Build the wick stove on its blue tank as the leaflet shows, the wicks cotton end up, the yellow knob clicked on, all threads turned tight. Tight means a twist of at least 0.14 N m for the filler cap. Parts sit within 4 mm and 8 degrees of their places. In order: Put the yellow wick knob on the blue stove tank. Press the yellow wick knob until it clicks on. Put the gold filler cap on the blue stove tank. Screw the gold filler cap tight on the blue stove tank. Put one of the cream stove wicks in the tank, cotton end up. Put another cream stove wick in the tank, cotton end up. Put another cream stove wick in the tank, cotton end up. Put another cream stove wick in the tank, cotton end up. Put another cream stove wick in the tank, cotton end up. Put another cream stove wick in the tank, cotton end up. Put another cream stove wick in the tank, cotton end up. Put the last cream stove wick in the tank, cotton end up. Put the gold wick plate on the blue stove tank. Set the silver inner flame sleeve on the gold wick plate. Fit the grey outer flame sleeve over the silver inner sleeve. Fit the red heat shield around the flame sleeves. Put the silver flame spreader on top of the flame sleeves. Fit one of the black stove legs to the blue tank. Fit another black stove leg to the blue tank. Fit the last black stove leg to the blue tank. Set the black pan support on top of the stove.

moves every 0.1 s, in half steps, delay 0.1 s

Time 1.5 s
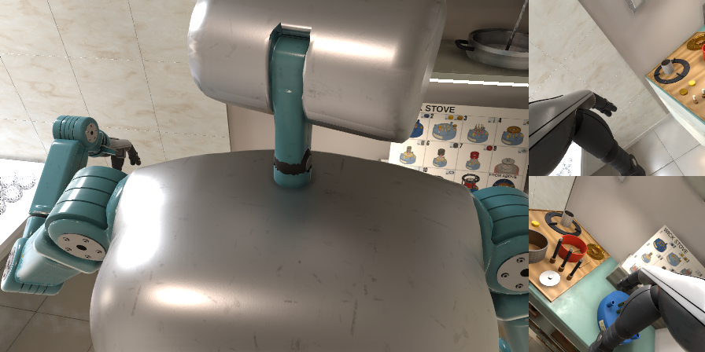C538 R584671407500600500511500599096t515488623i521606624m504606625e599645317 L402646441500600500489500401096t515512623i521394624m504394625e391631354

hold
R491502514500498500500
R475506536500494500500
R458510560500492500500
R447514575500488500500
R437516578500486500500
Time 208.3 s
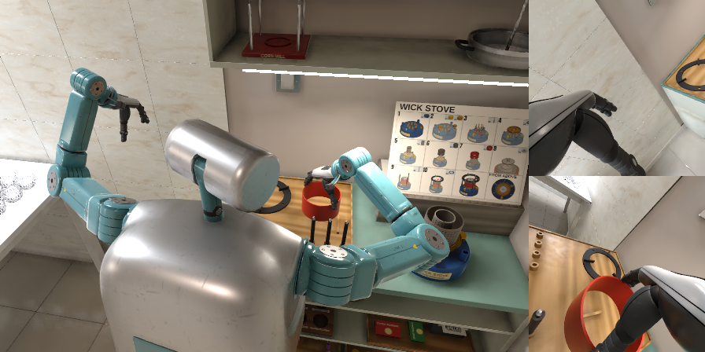C538 R539695473499600500445499583096t516478617i521613620m504612622e588672396 L390647500500600500468500405096t515512623i521394624m504394625e355658449

R573430472
R580438470
R584446470
R589452469498498499500
R591458468
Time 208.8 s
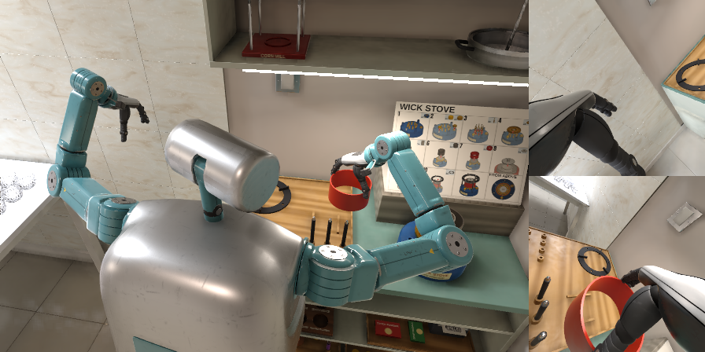C538 R560678466499600500445499583096t516477617i521613620m504612622e594663387 L390647500500600500468500405096t515512623i521394624m504394625e355658449

R592464466t497509502e516474459
R595472465
R597476464t497508502m501487502
R597480464
R597486464
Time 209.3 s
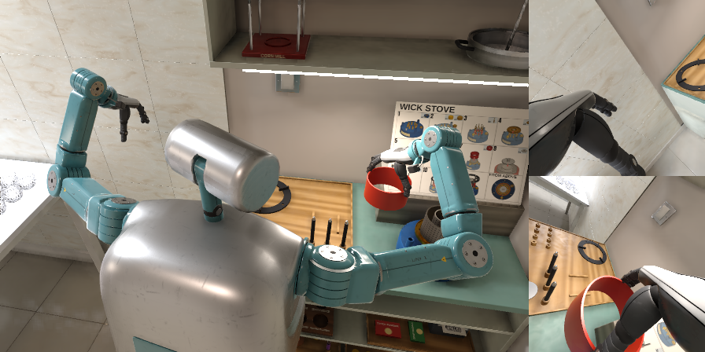C538 R588669456499600500444499583096t516478617i521613620m504612622e599656376 L390647500500600500468500405096t515512623i521394624m504394625e355658449

R597490464
R599496464501500498500
R599500464
R597508464
R587514469i499482505m501486503
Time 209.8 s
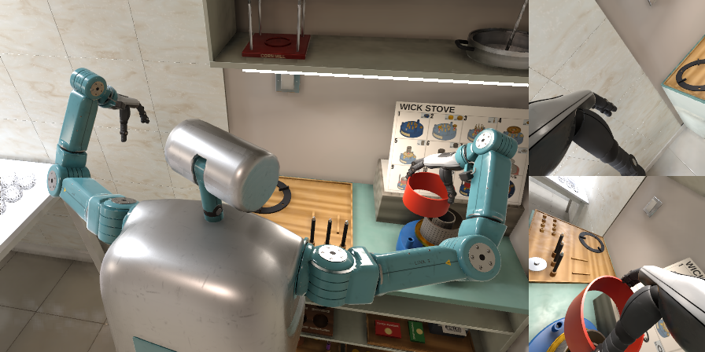C538 R612668447499600501444499583096t516478617i521613620m504612622e599654374 L390647500500600500468500405096t515512623i521394624m504394625e355658449

R568518475
R543516485
R519508494
hold
hold
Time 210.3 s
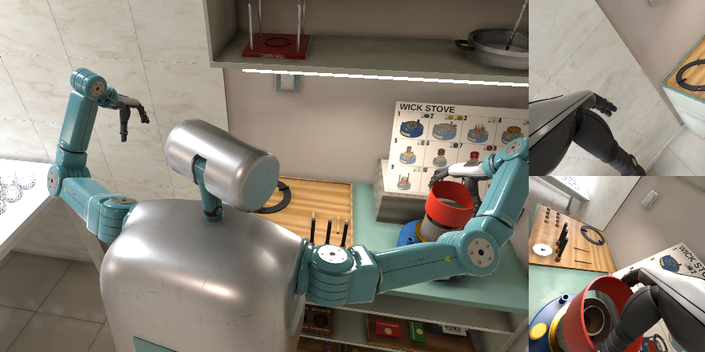C538 R625672442499600500444499583096t516478617i522613620m505612623e599652376 L390647500500600500468500405096t515512623i521394624m504394625e355658449

R496510501501500496500
R494522498504500495500
R497540497505500498500
R500554500e503518473
R500562500e501518477
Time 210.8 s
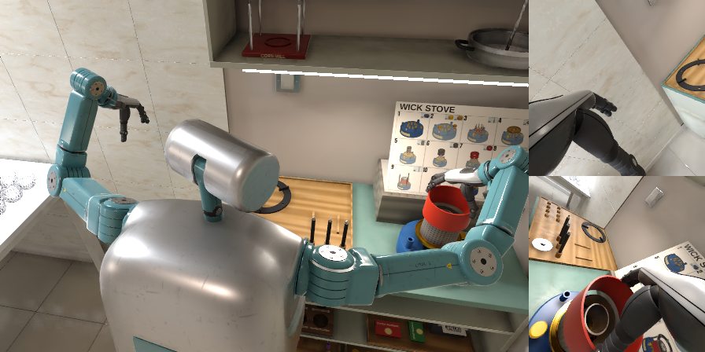C538 R625680442502600503444498583096t516478617i522613620m505612623e600656371 L390646500500600500468500405096t515512623i521394624m504394625e355658449

R500562500e500520483
R500554500e500516487
R500544500
R500524500
hold
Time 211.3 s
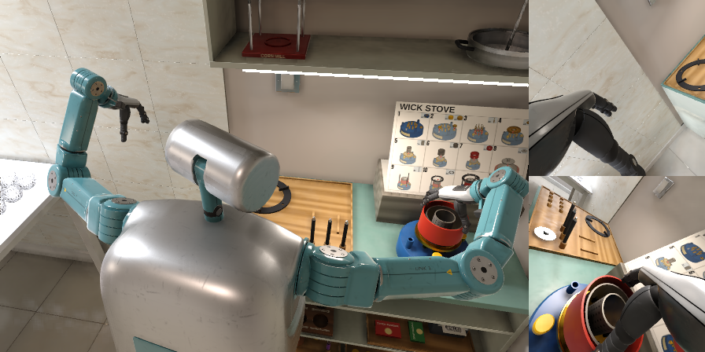C538 R624693442501600503444498583096t516478617i522613620m505612623e600659368 L390647500500600500468500405096t515512623i521394624m504394625e355658450

hold
hold
R500504500
R499508497
R499510497501500503500
R500510500
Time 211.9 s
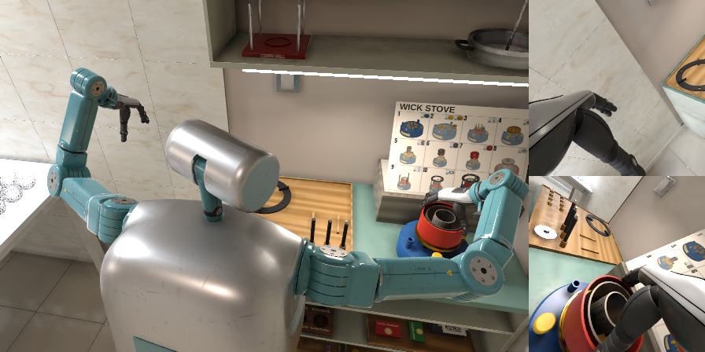C538 R624694442501600503444498583096t516478617i522613620m505612623e600660367 L390647500500600500468500405096t515512623i521394624m504394625e355658450

R499508502
R500508500
R500508500
hold
hold
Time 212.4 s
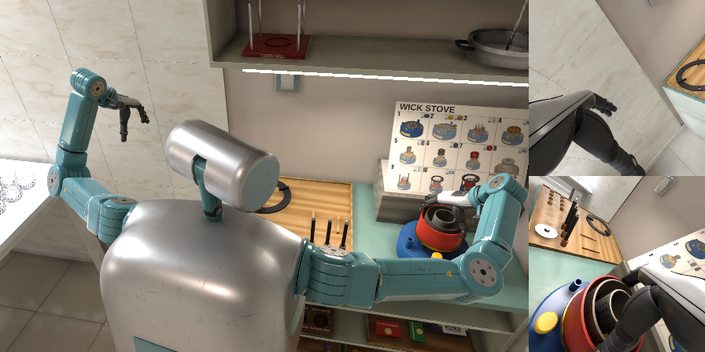C538 R624696442500600504444497583096t516478617i522613620m505612623e600661367 L390647500500600500468500405096t515512623i521394624m504394625e355658450

Rt498508503i499481506
hold
Rt502506503i499486505m500489502
Rt498503501i500496502m500497501
R501500498t499501500i500501499m500501499
Rt498500500i500501499m500502499
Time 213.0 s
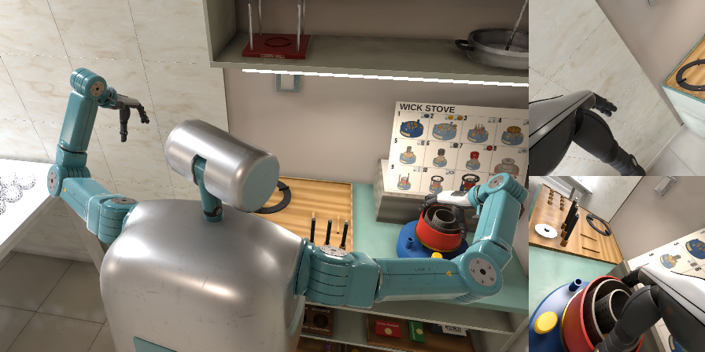C538 R624696442500600503444498583096t517476617i522614620m504613623e599661367 L390647500500600500468500405096t515512623i521394624m504394625e355658450

R500494500t503498499i500501499m500502499
R500474500t501497498i500501499m500502499
R500452500t504495496i500505496m500507495
R500444500t497491492i500510492m500512490
R500450500t497495496i499509493m500509492
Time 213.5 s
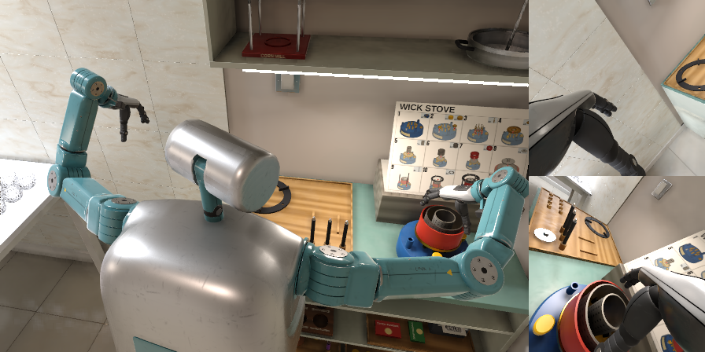C538 R624690442500600504444497583096t519472614i522618616m504619619e600659367 L390647500500600500468500405096t515512623i521394624m504394625e355658450

R500470500t497497497m500505495
hold
hold
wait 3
Rt500502502i499497502m500493502
Rt502508506i497491507m499462504
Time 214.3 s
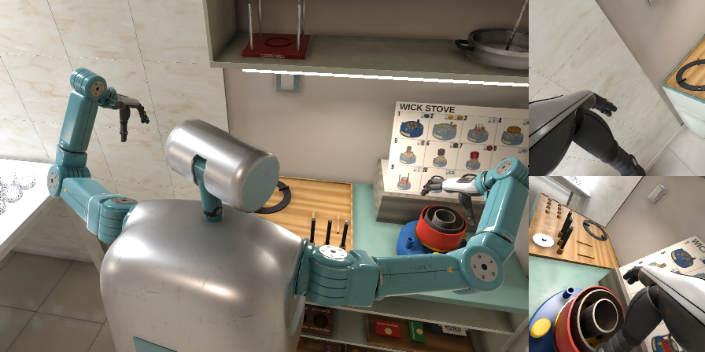C538 R624684442500600503444497583096t516467610i521626611m504626612e600657369 L390647500500600500468500405096t515512623i521394624m504394625e355658450

Rt499515511i495485511m500431487
Rt499518511i496485510m502432469
Rt501514507i497487507m503457463
Rt500508503m502484476
hold
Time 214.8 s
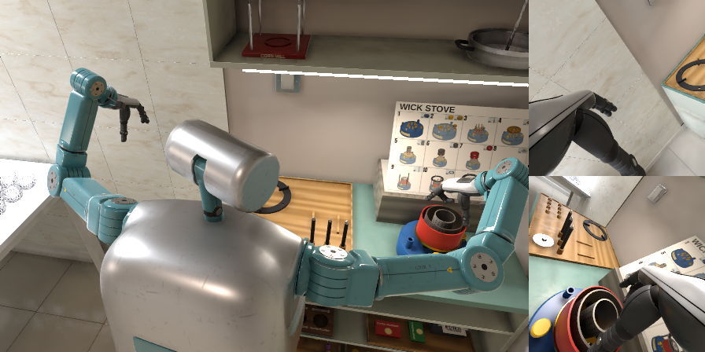C538 R624684442500600503444497583076t516486622i516607623m506546583e600657369 L390647500500600500468500405096t515512623i521394624m504394625e355658450

Rm500498494
R496496499t499508502i500497501m500499496
R477486486498494499500t500513502i500492502
R457476471498486499500t500515500i500487502
R432476458500482500500t500512496i500486497
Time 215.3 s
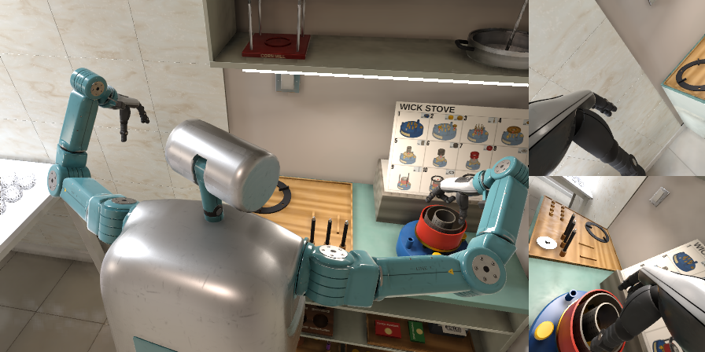C538 R620682439501600503440498580056t515500625i515598626m506543575e600657365 L390647500500600500468500405096t515512623i521394624m504394625e355658450

R413482451499480502500t500509491i500489494
R402492454497478501500t501511483i500490487
R397500462499476502500t501509486i501489485
R393512472499476502500t500511491i501489489
R393520478499476502500t500510497i501490495
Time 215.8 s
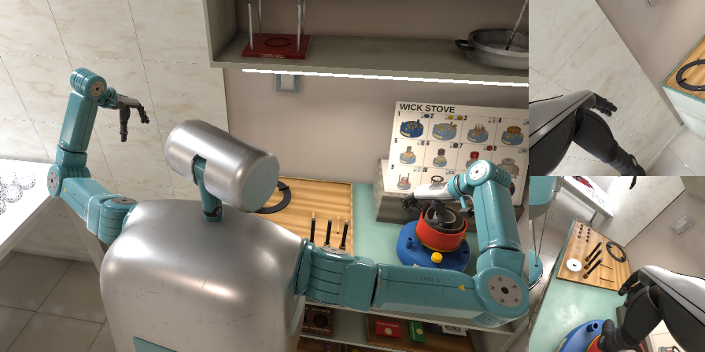C538 R597680429501600502427499568031t517515608i516578611m506543575e600652350 L390647500500600500468500405096t515512623i521394624m504394625e355658450

R394528487499476502500t500501499i500501500
R396534496499476504500t501506498i501495498m500500497
R398542503499478502500t500501499i500497499m500500499
R402548509499478502500t500502500m500500501
R408558515499476502500t500501501e505540546
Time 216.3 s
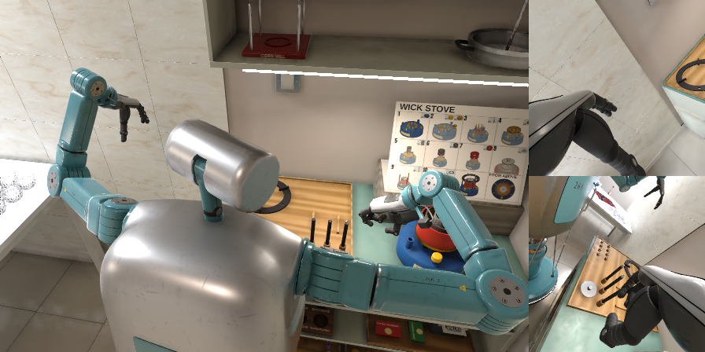C538 R570689426501600501414500551019t517523606i517570607m506543573e599650346 L390647500500600500468500405096t515512623i521394624m504394625e355658450

R414566521499476502500t500503499i500496499m500500499
R424572525500478500500t500501500i500499500m500501500
R431580523500478500500t500502499i500497499m500500499
R444588523500478500500t500499501i500501501m500500501
R455592520500478500500
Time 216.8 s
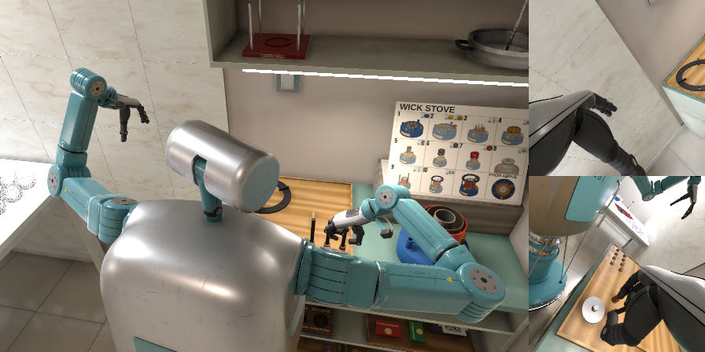C538 R549708432500600500405500532015t517526606i517568607m506544574e599664360 L390646500500600500468500405096t515512623i521394624m504394625e355658450

R471582516500480500500
R487566508500486500500
R495538502500492500500
hold
hold
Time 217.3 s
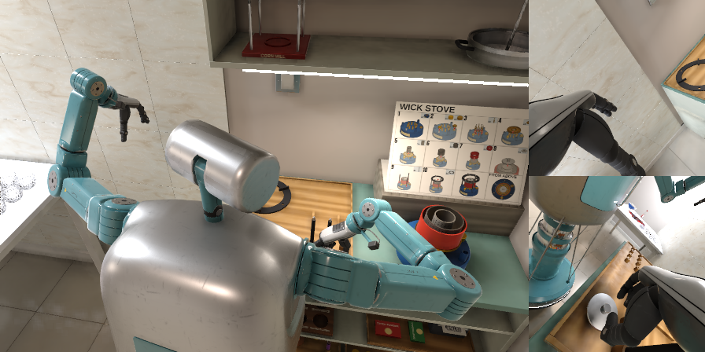C538 R543725435500600499402500519017t517525607i517569608m506544574e595676369 L390646500500600500468500405096t515512623i521394624m504394625e355658450

hold
R498514499t501505500i500495500
R494530498502500501500
R496536499i501495500
R500532500i501495500
R500520500t500502500i501495500
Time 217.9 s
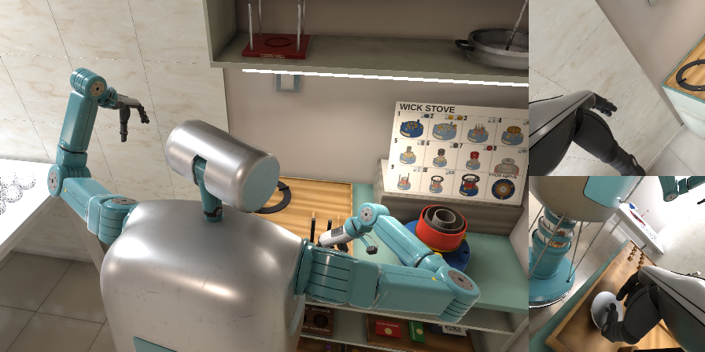C538 R543730435500600500402500519010t517529607i518565608m506544574e595678368 L390647500500600500468500405096t515512623i521394624m504394625e355658450

Ri500495500
Rt500503500i500495500
Rt500498500i500495500
Rt500500499i500499499
Rt500503498i500498498m500500499
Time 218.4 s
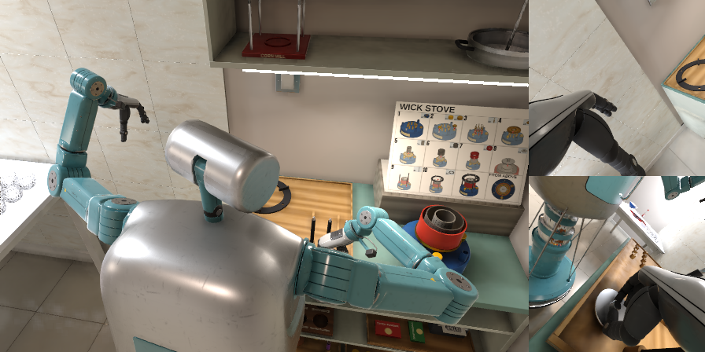C538 R542732435500600500402500519006t517529607i518558608m506544574e594679368 L390647500500600500468500405096t515512623i521394624m504394625e355658450

Rt501507497i501497497m500500497
Rt501505498
Rt501505498i501495498m500500497
R500496500m500500497
R500472500t500504498m500500497
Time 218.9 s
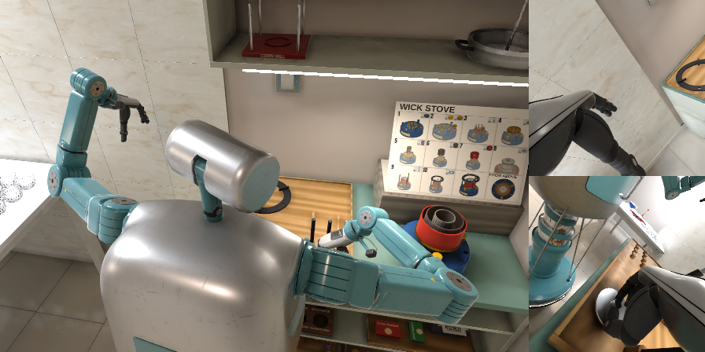C538 R543732434500600500402500519004t518533606i518559608m506544570e594678368 L390647500500600500468500405096t515512623i521394624m504394625e355658450

R500444500500502500500m500500497
R505422498500506500500
R513408494500512500500m500500497
R529404484500518500500
R545408480500522500500m500500497
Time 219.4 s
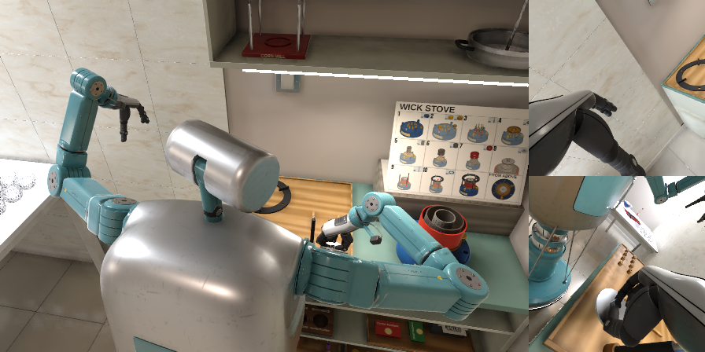C538 R544714434500600501403500525004t518533606i518559608m506544566e597672367 L390647500500600500468500405096t515512623i521394624m504394625e355658450

R559416476500522500500
R570424475499522502500
R580432477497522501500i501494497m500501498
R589440482498522499500
R593450488500522500500
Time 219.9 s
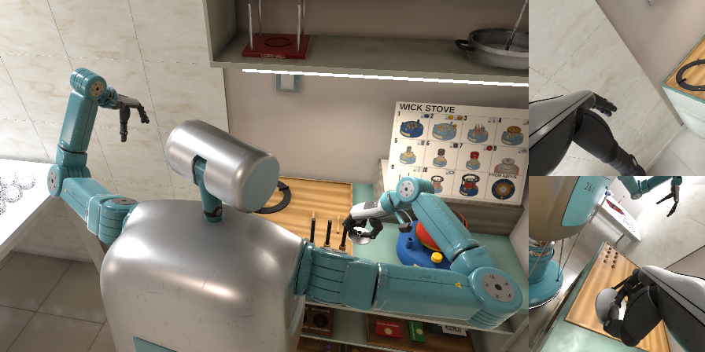C538 R563693428500600500410500545004t518533606i518559608m506544563e600656352 L390647500500600500468500405096t515512623i521394624m504394625e355658450

R597456493500522500500
R600464498500522500500
R602470503500524500500
R604478512498524499500
R605484521498522499500e507518536
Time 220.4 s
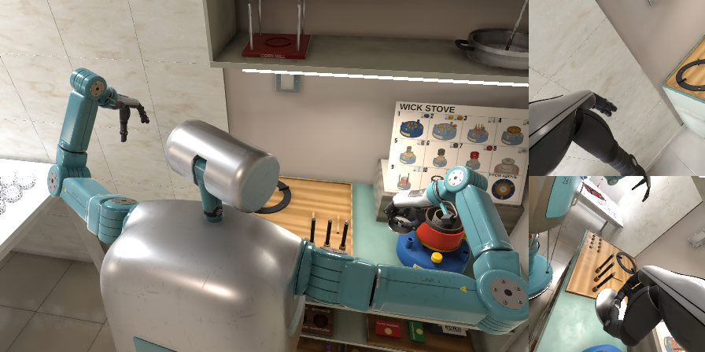C538 R589683427499600501422499563004t518533606i518559608m506545563e599650346 L390647500500600500468500405096t515512623i521394624m504394625e355658450

R604492529499522497500e507522553
R601498537501522498500
R599506545501524498500t499503499
R593514551499522497500
R572518548499518497500
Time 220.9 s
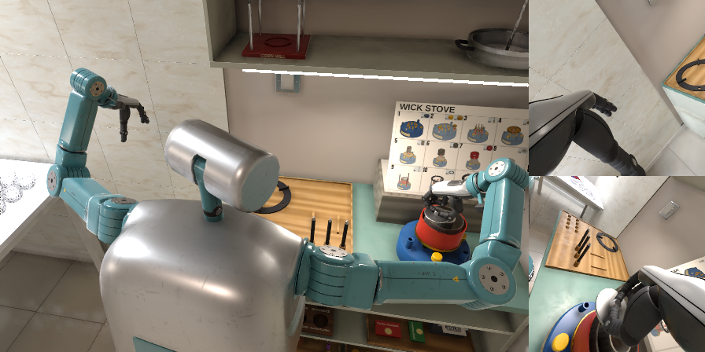C538 R616682436499600501437498577004t518533606i518559608m506545562e600656360 L390647500500600500468500405096t515512623i521394624m504394625e355658449

R550520538499514497500
R528512522
hold
hold
R499502502499502497500
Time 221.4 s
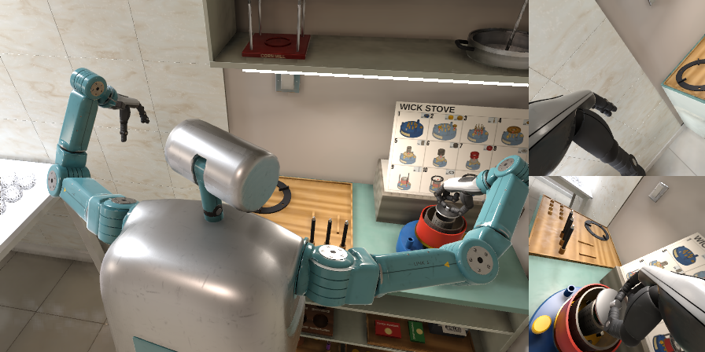C538 R626685442499600501443499582004t517533607i518559608m506545562e599657373 L390647500500600500468500405096t515512623i521394624m504394625e355658449

hold
hold
hold
R499504502
R499508502
R501510503
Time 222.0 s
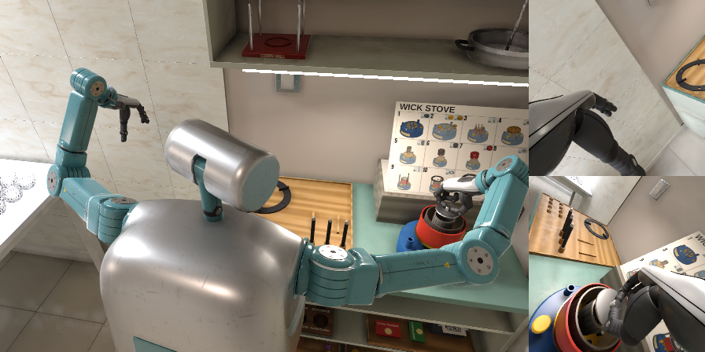C538 R626685443500600500444500583004t517533607i518559608m506545562e599657373 L390647500500600500468500405096t515512623i521394624m504394625e355658449

R501510503
R499510502
R499510502
R500510500
R500510500
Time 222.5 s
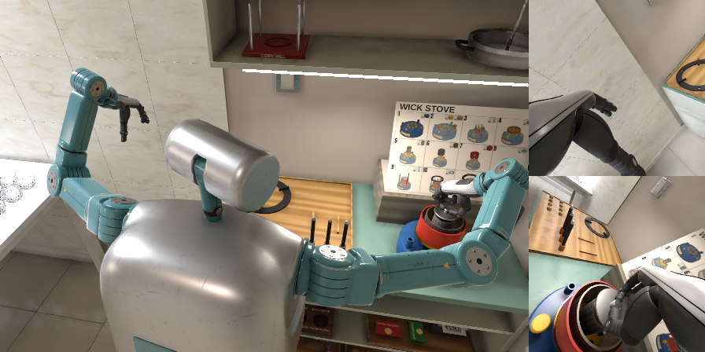C538 R626688443500600500444500583004t517533607i518559608m506545562e599658373 L390647500500600500468500405096t515512623i521394624m504394625e355658449

R500510500
R500510500502500501500
R500510500
R500506500
hold
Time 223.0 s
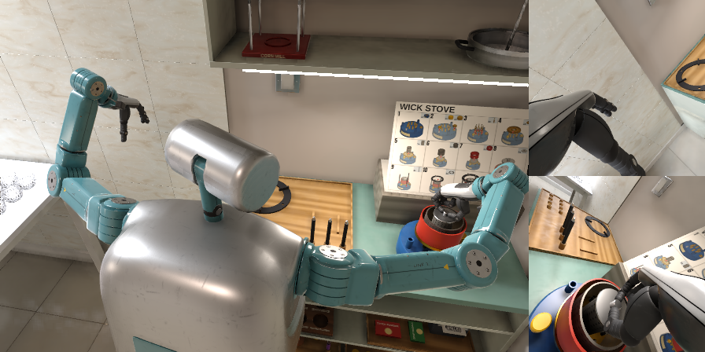C538 R626691443500600501444499583004t517533607i518559608m506545563e599659372 L390647500500600500468500405096t515512623i521394624m504394625e355658449

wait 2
Rt501503499
R500500500t500501499i500497499
R500498500t499500500i500501500
Rt500499500
R500494500t500498500i500502499
R500478500t500497500i500502500
R500458500t500496500i500503500
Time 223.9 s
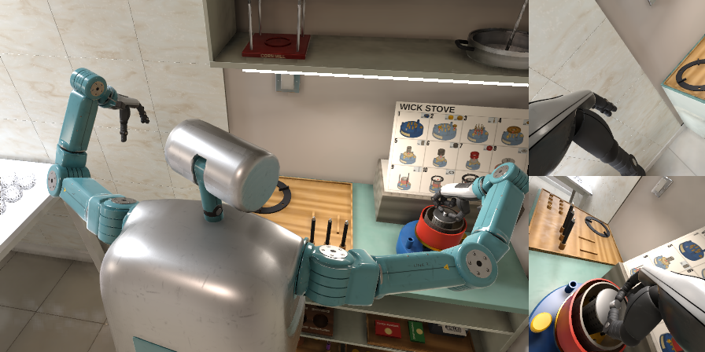C538 R626689443500600501444499583008t517530607i518561608m506545562e599659373 L390647500500600500468500405096t515512623i521394624m504394625e355658449

R499452502t500493500i499508500m500499505
R499456502t500495500m500498507
R500474500m500498508
R501490498m500500506
Rt500500499m500501505
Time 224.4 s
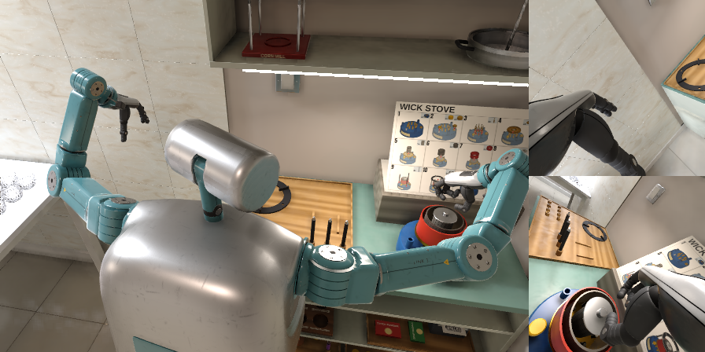C538 R626681443500600501444499583017t517524607i517569608m506542570e599655375 L390647500500600500468500405096t515512623i521394624m504394625e355658449

R500500500
hold
Rt500498504i499504506m500500505
Rt500489514i500515515m499501521
Rt502476518i502528517m499522542
Rt498471512i505529509m500555544
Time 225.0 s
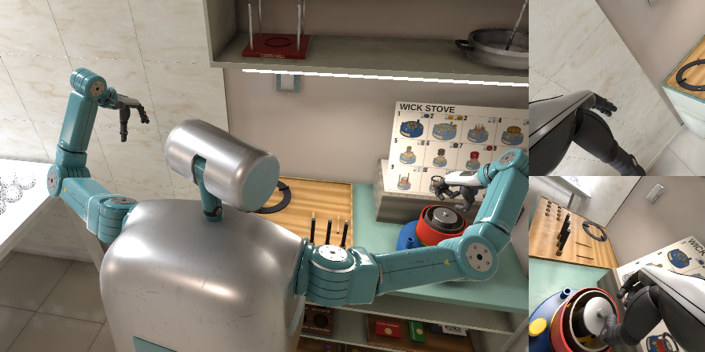C538 R626680443500600501444499583029t518518616i516580620m506543588e599655375 L390647500500600500468500405096t515512623i521394624m504394625e355658449

Rt499476504i506519501m501554529
Rt498487499i505508498m501539509
Rt499494499m501519500
Rt499497499
Ri501501500
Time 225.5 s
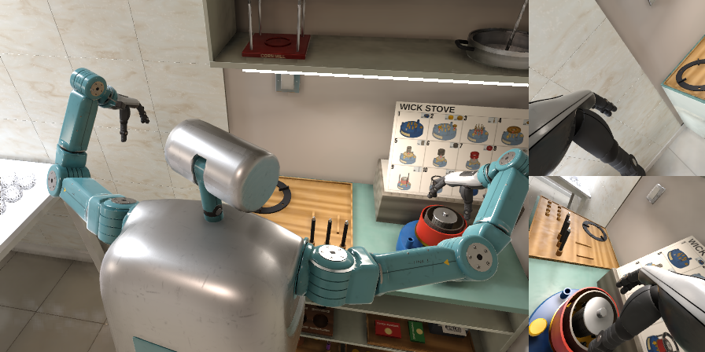C538 R626681443500600501444499583096t516489623i523605624m506604626e599655375 L390647500500600500468500405096t515512623i521394624m504394625e355658449

hold
hold
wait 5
R472492501t500507501i500494501m500498500
R442486503t500513501i500488501m500492500
R415490502t500516501i500485501m500488500e507504449
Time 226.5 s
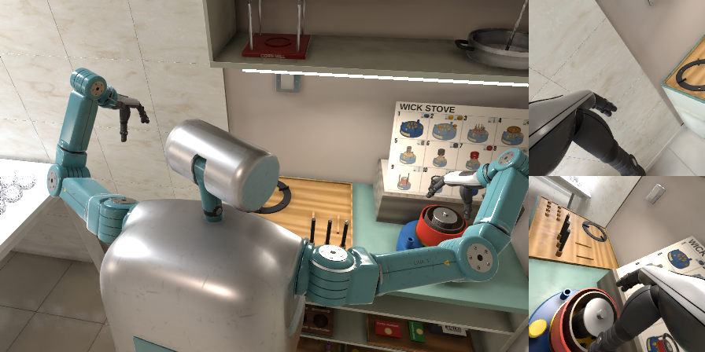C538 R624680444500600501444499583096t516489623i524604625m506606625e599656374 L390647500500600500468500405096t515512623i521394624m504394625e355658449

R399500504t499514500i500487500m500488500
R389508502t499513500i500488500m500488500
R387510503499498502500t500514500i500488500m500488500
R387512503t500515500i500488500m500488500
R389514504t500512500i500488500m500488500
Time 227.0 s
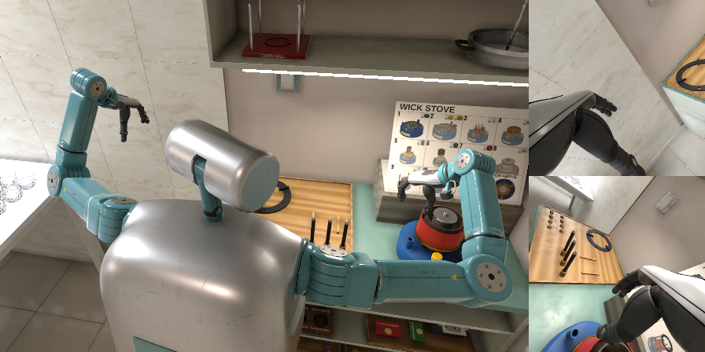C538 R598680444501600500443500582059t515512624i524583625m506588625e600657361 L390647500500600500468500405096t515512623i521394624m504394625e355658449

R391518505t500509500i500490500m500488500
R391520505t500501500i500495500m500488500
R391522505t500502500i500497500m500495500
R396526502499500502500t500499500i500499500e499510523
R416532503t501506499i499496499m500498499
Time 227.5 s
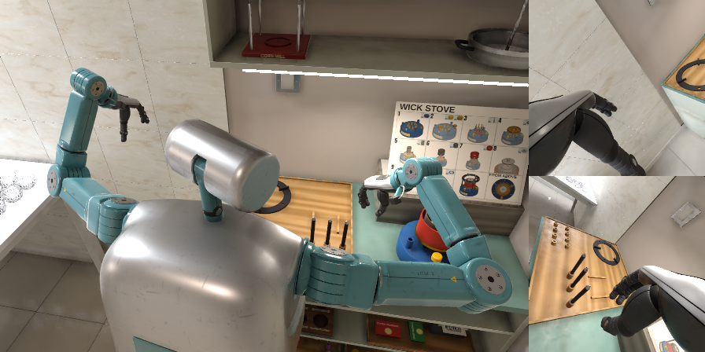C538 R568685445501600500443501582032t515523624i524570625m506571625e600659361 L390647500500600500468500405096t515512623i521394624m504394625e355658449

R442532501t500501500i500499500m500497500
R470522500t500505499i500497499m500497499
R489508501t501512497i500494499m500494498
Rt500499500i500501500m500500501
Ri500503501m500501501
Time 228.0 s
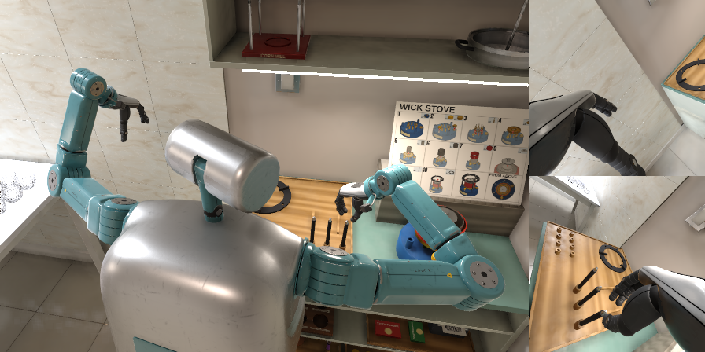C538 R555691445500600500443500582022t516530623i524565624m506567624e600662364 L390646500500600500468500405096t515512623i521394624m504394625e355658450

R502504501t499496502i500500501m500500501
R502522501t500502501i500497500m500495500
R501544503i500495500
R499554502502500501500t500505500i500495500m500495500
R500548500t500505500i500496500m500495500
